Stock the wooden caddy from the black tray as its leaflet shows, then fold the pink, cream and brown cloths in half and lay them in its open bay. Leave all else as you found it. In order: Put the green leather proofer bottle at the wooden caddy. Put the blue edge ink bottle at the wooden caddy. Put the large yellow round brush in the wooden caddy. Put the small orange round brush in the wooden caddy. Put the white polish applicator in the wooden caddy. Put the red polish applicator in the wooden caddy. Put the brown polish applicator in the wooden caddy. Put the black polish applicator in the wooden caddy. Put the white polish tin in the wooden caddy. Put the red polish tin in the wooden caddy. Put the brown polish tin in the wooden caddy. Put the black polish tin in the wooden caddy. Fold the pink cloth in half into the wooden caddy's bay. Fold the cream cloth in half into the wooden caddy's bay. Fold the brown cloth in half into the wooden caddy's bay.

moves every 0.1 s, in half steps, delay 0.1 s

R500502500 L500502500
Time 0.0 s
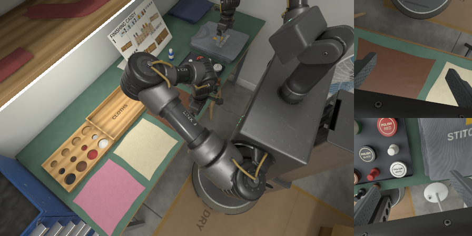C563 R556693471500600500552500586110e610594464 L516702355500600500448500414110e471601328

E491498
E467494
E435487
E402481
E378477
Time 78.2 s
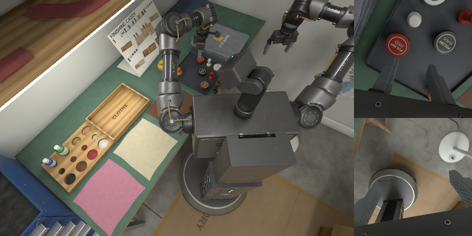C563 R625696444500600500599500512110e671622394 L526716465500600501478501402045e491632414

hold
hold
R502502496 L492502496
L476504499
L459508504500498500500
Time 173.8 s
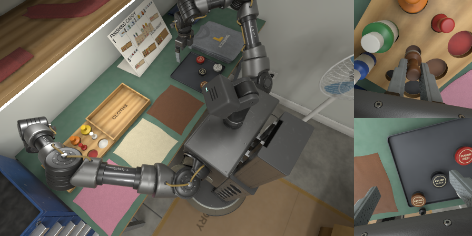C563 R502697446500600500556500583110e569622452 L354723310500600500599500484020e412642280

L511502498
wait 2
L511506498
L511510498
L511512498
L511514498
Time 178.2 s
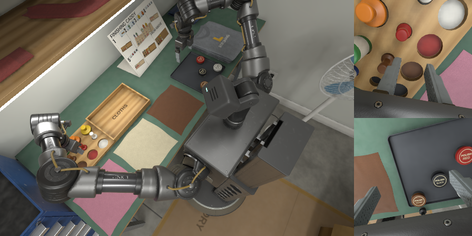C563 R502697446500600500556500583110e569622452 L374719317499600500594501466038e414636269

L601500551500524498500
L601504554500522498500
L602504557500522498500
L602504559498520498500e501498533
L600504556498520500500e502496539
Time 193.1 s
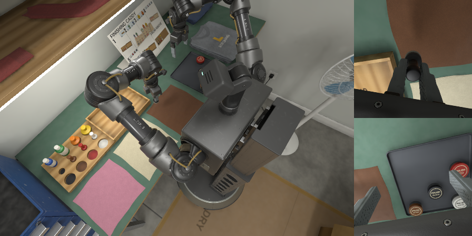C563 R496697455500600500555500583110e559620460 L460718389500600499552499415020e433628337

hold
hold
L493502491500498500500 B500500500
L483502481500496500500
L471502469500494500500
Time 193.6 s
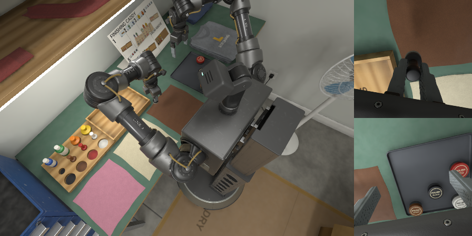C563 R496697455500600500555500583110e559620460 L459719387500600499553500415020e431628335

L462502459500492500500
L452502449500488500500
L441502439500486500500
L432502432500486500500
L427502427500484500500
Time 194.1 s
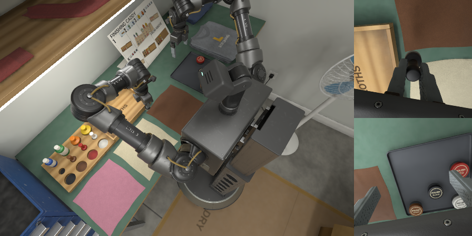C563 R496697455500600500555500583110e559620460 L445719375500600500561500421020e421629320

L425502425500484500500
L425502425500484502500e467508419
L425502427500484502500e473508420
L425500427498484500500
L425502427498484500500e484506426
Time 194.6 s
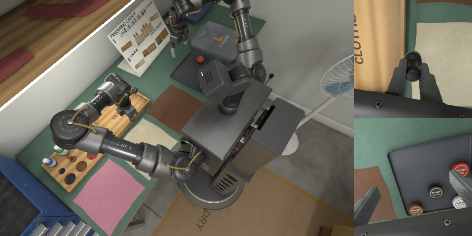C563 R496697455500600500555500583110e559620460 L426719357500600500572500430020e413631298

L425502427500484500500e492498430
L425502427500482502500e493502432
L427500427500482502500e493512436
L425502427500484502500e492518440
L425502427500484500500e493520444
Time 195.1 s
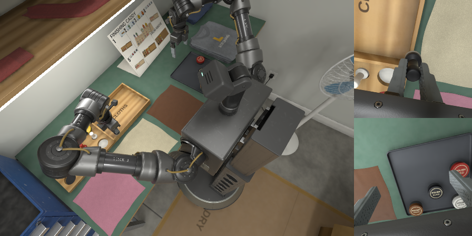C563 R496697455500600500555500583110e559620460 L407719338500600500581500441020e412632278

L427502427500484500500e496518453
L425502427500484502500
L425502429500484502500
L427502429500484502500
L425502427500484500500
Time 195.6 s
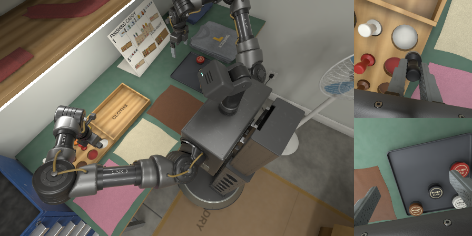C563 R496697455500600500555500583110e559620460 L388720321500600500588500453020e412636263

L425502425500484502500
L425502427500482502500
L424502431500482502500e494508509
L419506440500480502500e489506529
L411508449500478502500
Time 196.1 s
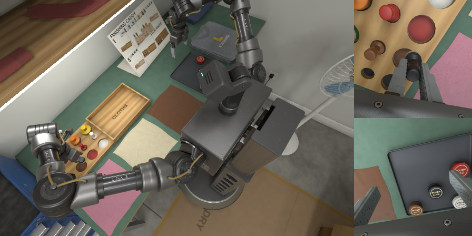C563 R496697455500600500555500583110e559620460 L368720303501600501594500467020e412639257

L411512463498476502500
L413514473500478502500
L426514483500480502500
L439512488500482502500
L459510491500486502500
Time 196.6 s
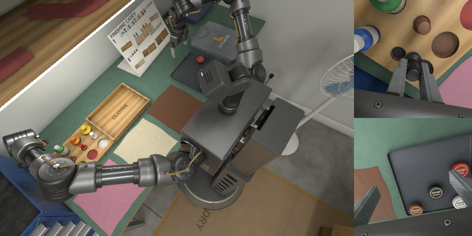C563 R496697455500600500555500583110e559620460 L348723296501600500599499485020e407644271

L473508493500490502500
L488506496
hold
hold
L506500499
hold
